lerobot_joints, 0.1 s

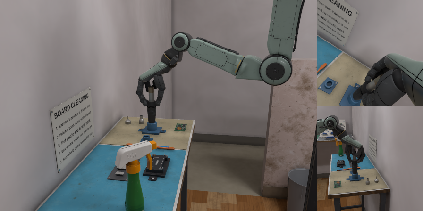R joints -4 -4 115 6 -75 -8, 531 68 128, -2 2 -100, 98 20 -2, 28, tips 18 31 148, 31 79 150, 8 79 150, -13 51 68. Torso joints 791. Camera -5 1041 457, 44 -85 -30, -89 -46 -2
{"j1.pos": -3.5, "j2.pos": -4.3, "j3.pos": 114.5, "j4.pos": 5.9, "j5.pos": -74.7, "j6.pos": -7.6, "grip.pos": 24, "thumb_x.pos": 18.3, "thumb_y.pos": 31.5, "thumb_z.pos": 148.3, "index_x.pos": 30.9, "index_y.pos": 78.5, "index_z.pos": 149.8, "middle_x.pos": 8.3, "middle_y.pos": 79.0, "middle_z.pos": 149.9, "ring_x.pos": -13.5, "ring_y.pos": 50.8, "ring_z.pos": 68.1, "t1.pos": 791.2}

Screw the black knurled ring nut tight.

{"j1.pos": -8.7, "j2.pos": -4.8, "j3.pos": 115.0, "j4.pos": -6.0, "j5.pos": -74.7, "j6.pos": 11.5, "grip.pos": 12, "thumb_x.pos": 20.5, "thumb_y.pos": 41.7, "thumb_z.pos": 146.2, "index_x.pos": 30.2, "index_y.pos": 74.3, "index_z.pos": 148.8, "middle_x.pos": 8.2, "middle_y.pos": 74.7, "middle_z.pos": 148.6, "ring_x.pos": -13.5, "ring_y.pos": 52.3, "ring_z.pos": 67.5, "t1.pos": 791.2}
